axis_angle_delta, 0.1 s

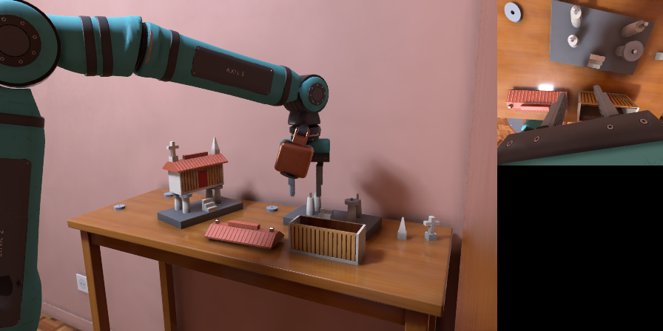R 642 269 111, 0 0 -100, 96 -29 0, 50. Camera 448 -567 349, 7 98 -20, 100 -8 -4

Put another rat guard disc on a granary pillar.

position: -6.7 -0.7 -0.4; rotation: -0.02 0.03 1.00 2.5; gripper: 5.1
